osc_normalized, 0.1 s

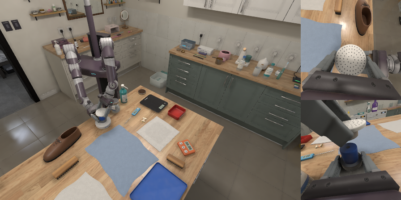R 492 319 65, 36 89 -29, 93 -37 1, 61. L 502 339 147, 52 -26 -81, -44 -90 0, 86. Base. Camera 1187 881 960, -74 -19 -65, -28 96 3

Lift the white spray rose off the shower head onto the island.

[0.001, 0.001, 0.011, 0.000, 0.000, 0.000, -0.09, 0.080, 0.129, -0.032, -0.003, 0.004, 0.059, -0.62, 0.000, 0.000, 0.000]
